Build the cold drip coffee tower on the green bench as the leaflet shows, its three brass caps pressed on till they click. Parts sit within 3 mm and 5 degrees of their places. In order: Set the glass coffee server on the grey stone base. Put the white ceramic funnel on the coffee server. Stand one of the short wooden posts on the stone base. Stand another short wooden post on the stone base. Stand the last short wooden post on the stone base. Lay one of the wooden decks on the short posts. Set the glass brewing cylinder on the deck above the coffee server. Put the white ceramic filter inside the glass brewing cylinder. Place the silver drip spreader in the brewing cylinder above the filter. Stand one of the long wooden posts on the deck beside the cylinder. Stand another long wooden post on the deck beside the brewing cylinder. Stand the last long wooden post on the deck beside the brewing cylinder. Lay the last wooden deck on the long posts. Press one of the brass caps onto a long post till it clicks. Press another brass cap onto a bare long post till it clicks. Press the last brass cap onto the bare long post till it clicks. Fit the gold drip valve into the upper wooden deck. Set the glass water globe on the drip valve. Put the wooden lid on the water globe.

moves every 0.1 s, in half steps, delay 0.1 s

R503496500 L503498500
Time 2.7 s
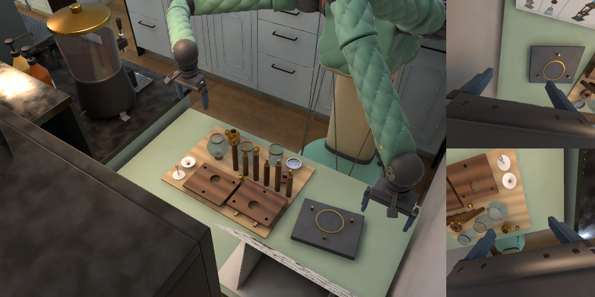C546 R456730532500600500420500560110e446689657 L598742405500600500420500560110e577616508

R503494500 L503494500
R503486500e499496488 L503488500e494506492
R503476500e499484488 L504478502e496494491
R504464502e499472488 L504466502e496484491
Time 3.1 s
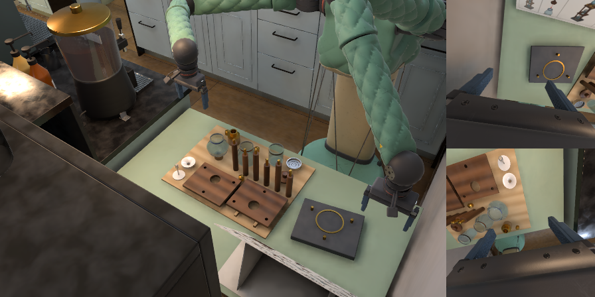C546 R456727532500600500420500560110e446687657 L598740405500600500420500560110e577614508

R506456501e499466488 L506458501e494478492
R504448499e499460488 L504450499e494472492
R503442500e498458487 L503442500e494468495
R503444500e499458488 L503446500e494470495
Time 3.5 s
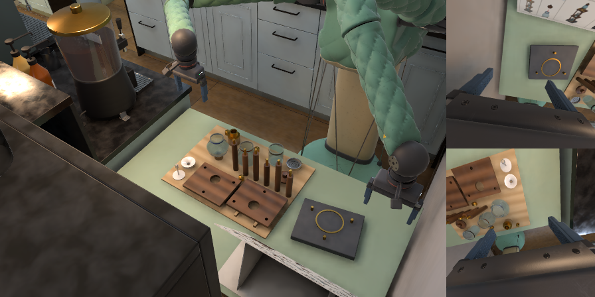C546 R456717532500600500420500560110e446678657 L598730405500600500420500560110e577604508

R503450500e499460488 L503452500e494472492
R503452500e499460488 L503454500e494472492
R503452500e499462488 L503452500e494472492
R503452500e499460488 L503452500e494472492
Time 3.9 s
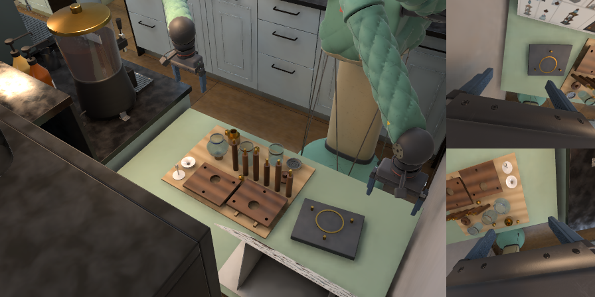C546 R456708532500600500420500560110e446670657 L598721405500600500420500560110e577597509

R503450500e499460488 L503452500e494472492
R503452500e499460488 L503456500e496474491
R506458501e499466488 L504460502e496478491
R504460499e499468488 L504462502e494480492
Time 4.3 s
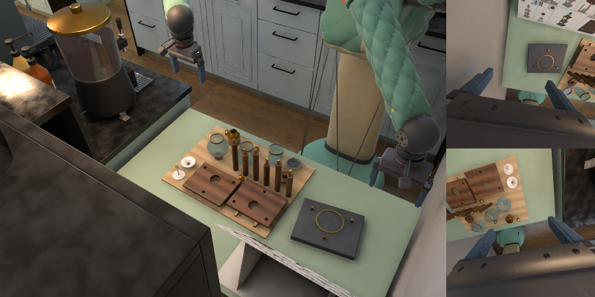C546 R456698532500600500420500560110e446659657 L598711405500600500420500560110e578585509

R503460500e499468488 L503460500e493480490
R503456500e499466488 L503458500e493478490
R504454502e499462488 L503456500e494474492
R506454501e499464488 L506456501e496476491
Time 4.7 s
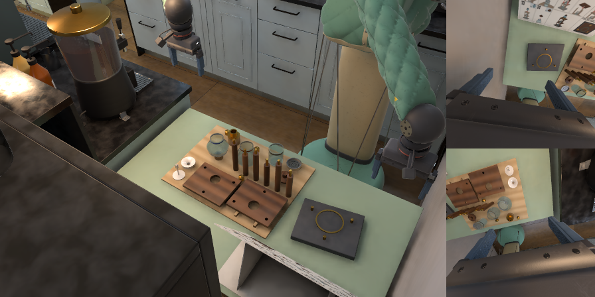C546 R456690532500600500420500560110e446650657 L598702405500600500420500560110e577577509

R503456500e498466487 L506456501e494478492
R503458500e500466486 L504458499e493478490
R503456500e498464487 L503458500e493476490
R504452499e498462487 L503454500e494474492
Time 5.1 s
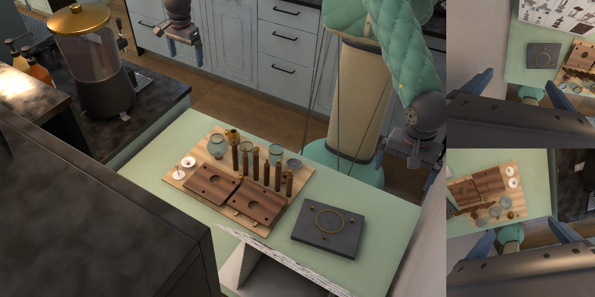C546 R456681532500600500420500560110e446642657 L598694405500600500420500560110e577568509

R504454499e498464487 L503456500e494476492
R504458502e499464488 L503460500e495478489
R504466502e499466488 L504468502e494482485
R504478499e499478488 L506480501e492492486
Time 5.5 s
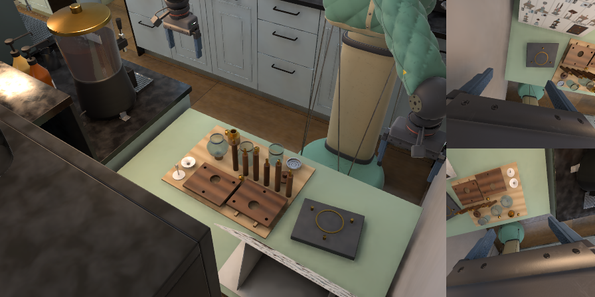C546 R456673532500600500420500560110e446633657 L598686405500600500420500560110e578560508

R504488499 L504488499
hold
hold
hold
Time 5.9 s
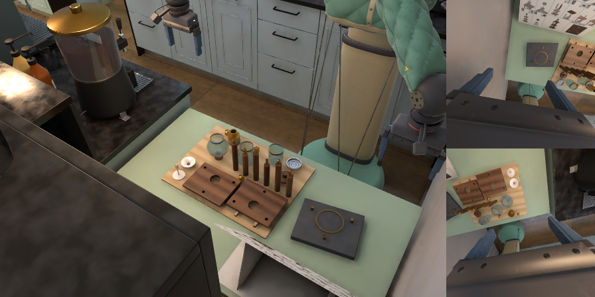C546 R456672532500600500420500560110e446632657 L598685404500600500420500560110e577558508

L504496502
hold
L500494497
L491488484498502504500
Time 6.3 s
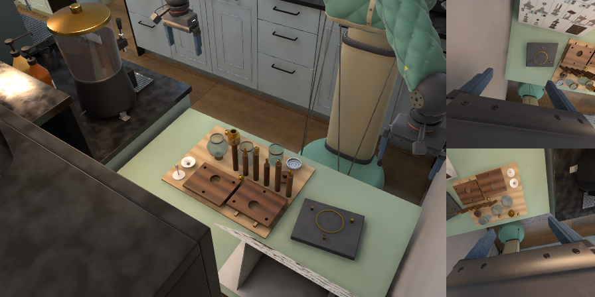C546 R456672532500600500420500560110e446631657 L598684404500600500420500560110e577558508

L476478466495504506500
L458464449491506509500
L441450431488508511500
L427436419486508515500
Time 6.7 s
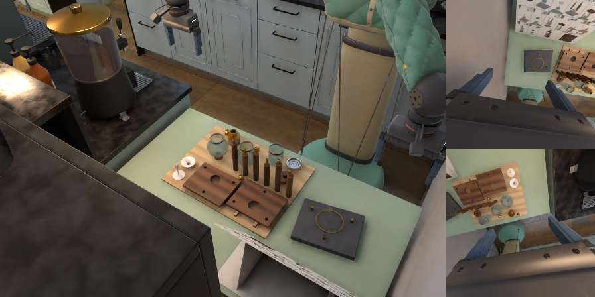C546 R456672532500600500420500560110e446631657 L589678394495600494423499563110e579558506

L415418408484510516500
L408404406483512517500
L402392405482514520500
L398382409481516521500
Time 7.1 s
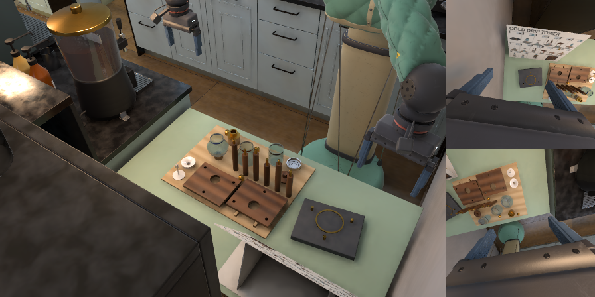C546 R456672532500600500420500560110e446631657 L569659374482597484429498570110e582557501

L396372417478518521500
L400368429478518521500
L405366440480518520500e517526458
L413366451481518518500
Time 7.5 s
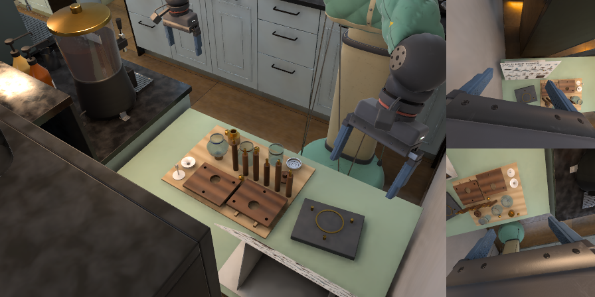C546 R456672532500600500420500560110e446631657 L547632358466590474439500579110e587557497

L421376465482516516500
L433388474483514514500
L445404485487514512500
L457420491490512510500
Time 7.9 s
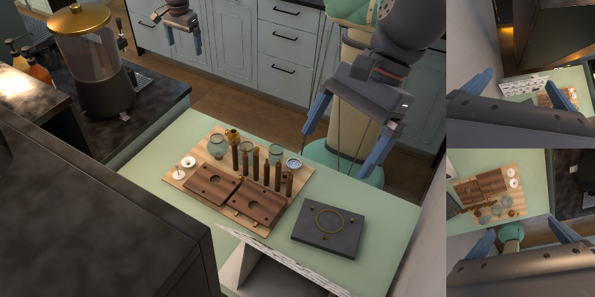C546 R456672532500600500420500560110e446632657 L531609352455583469448504585110e590556493

L472444495493508507500
L486464498
L497482500497502502500
hold
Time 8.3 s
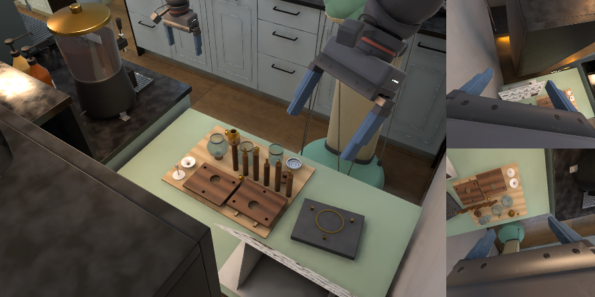C546 R456672532500600500420500560110e446632657 L526601351451581467451505587110e592556492

hold
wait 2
L507496503
L510494503
L510494503
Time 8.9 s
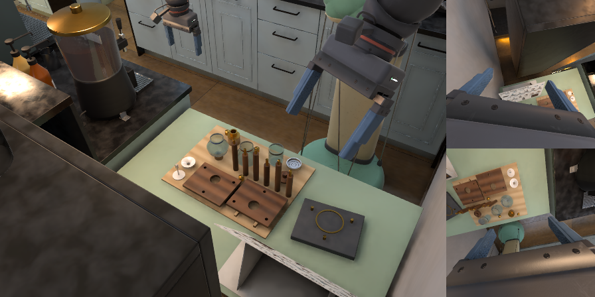C546 R456672532500600500420500560110e446632657 L526601351451581467451506587110e592555492

hold
L507496503
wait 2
R504498499
R511508492500502500500
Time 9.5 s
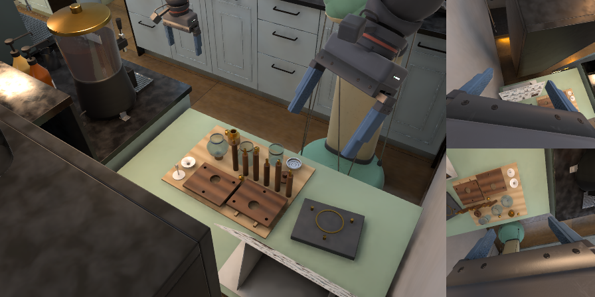C546 R456672532500600500420500560110e446632657 L527600351451581467451506587110e592555493

R522526479500508500500e497502465
R536546464500512500500e497502451
R549564452498516501500e497506441
R562586443498522501500e498508425
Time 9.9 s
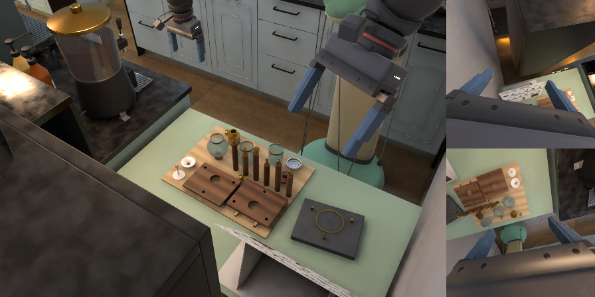C546 R461680526500600500424500565110e445632650 L527600351451581467451506587110e592555492

R573600440499526498500e499506417
R581610445499528498500e502502413
R587618453500528500500e505504408
R590624460500530500500e509502403 Le498538470
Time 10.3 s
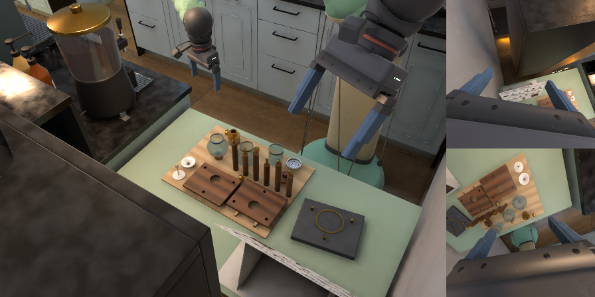C546 R476703514501600500438501579110e446631634 L527601351451581467451506587110e592554493

R585618471498530501500e511500406
R580614485498530501500e514498409
R573606495500528500500e516496412 L504494502
R558594502500524500500e515498425
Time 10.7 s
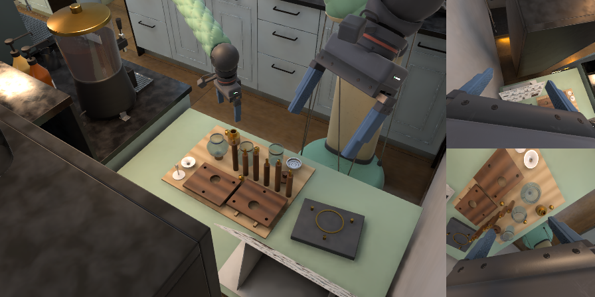C546 R494729509500600500457500590110e448629617 L527600351451581467451506587110e591555493

R549578507500522500500e515498435
R537562510500518500500e515500442
R528544512500512500500e513502453
R519528509500508500500e510502466
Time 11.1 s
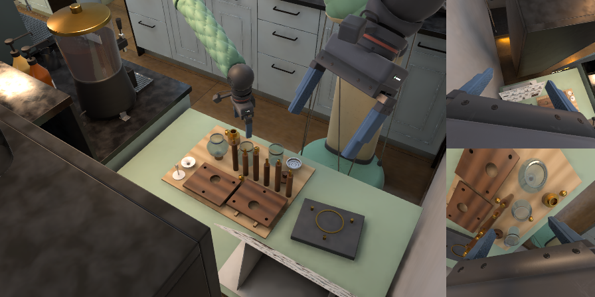C546 R502744510500600500470500595110e450628609 L527600351451581467451506587110e591555493

R509510506
hold
hold
hold
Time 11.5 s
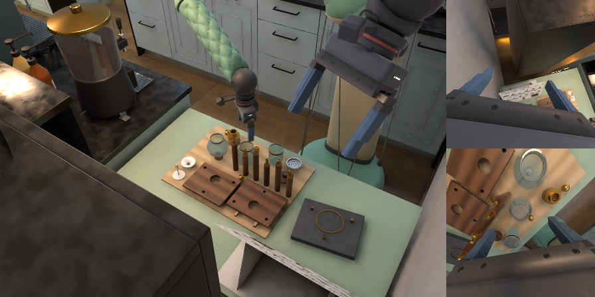C546 R504748511500600500473500596110e451627606 L527600351451581467451506587110e591555493

hold
R504496499
R507494500
hold
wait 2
